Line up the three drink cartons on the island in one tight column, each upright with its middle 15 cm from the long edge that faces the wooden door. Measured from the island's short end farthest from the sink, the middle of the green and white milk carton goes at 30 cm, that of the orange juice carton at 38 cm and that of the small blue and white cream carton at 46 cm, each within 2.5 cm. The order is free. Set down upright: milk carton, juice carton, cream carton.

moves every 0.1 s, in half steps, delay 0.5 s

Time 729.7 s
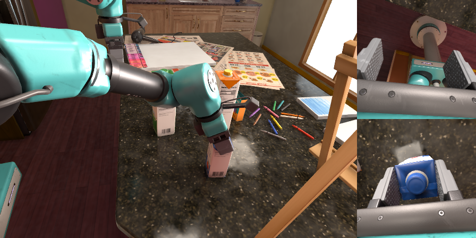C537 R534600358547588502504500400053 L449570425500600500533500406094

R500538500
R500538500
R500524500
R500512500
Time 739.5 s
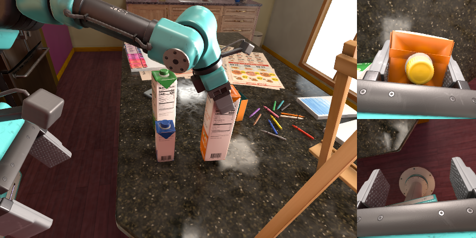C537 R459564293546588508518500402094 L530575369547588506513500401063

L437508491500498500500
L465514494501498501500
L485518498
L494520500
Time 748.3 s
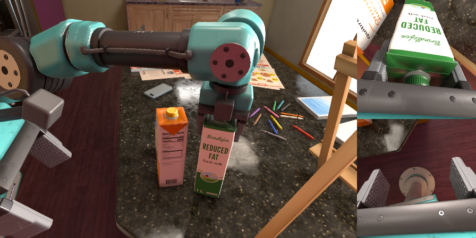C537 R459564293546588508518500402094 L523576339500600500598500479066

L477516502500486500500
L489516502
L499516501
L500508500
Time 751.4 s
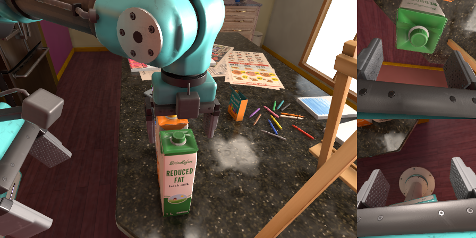C537 R459564293546588508517500402094 L502566328500600500598500518094

hold
hold
hold
hold
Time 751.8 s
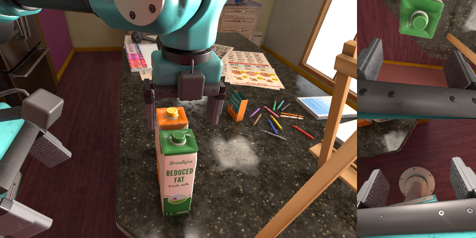C537 R459564293546588508518500402094 L502557326500600500598500518094

hold
hold
hold
hold
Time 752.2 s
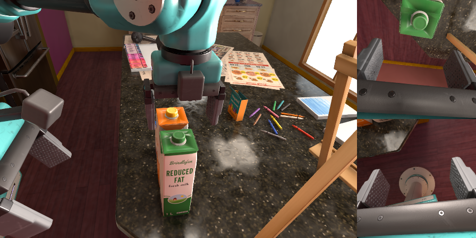C537 R459564293546588508518500402094 L502557326500600500598500518094

hold
hold
hold
hold
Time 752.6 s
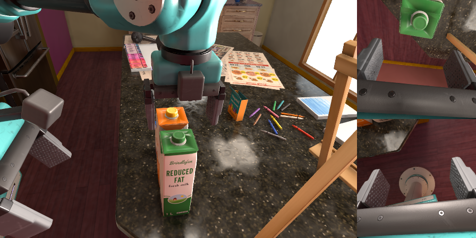C537 R459564293546588508518500402094 L502557326500600500598500518094

done
